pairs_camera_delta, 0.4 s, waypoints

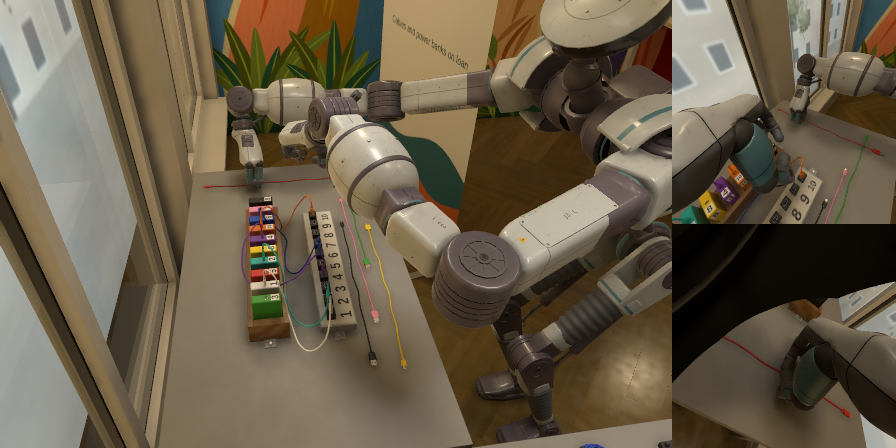R -247 -122 1587, -1 79 61, 18 60 -78, 0, tips 24 49 134, 28 65 136, 8 54 93. L -69 -154 1265, 14 51 85, 89 31 -33, 10, tips 24 -36 134, 26 -80 135, 8 -54 93. Base. Camera 880, 0 -79 -61

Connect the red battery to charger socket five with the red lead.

R: position x=+1 y=-11 z=-7 rotation rx=+0.5 ry=+0.4 rz=+0.3 thumb thumb_x=+1 thumb_y=+11 thumb_z=-6 index index_x=+2 index_y=-10 index_z=-6 middle middle_x=+1 middle_y=+0 middle_z=-5 | L: position x=+0 y=+0 z=+0 grip=-1 thumb thumb_x=+0 thumb_y=+0 thumb_z=+0 index index_x=+0 index_y=+0 index_z=+0 middle middle_x=+0 middle_y=+0 middle_z=+0 | base forward=+0 left=+0 turn_left=+0.0
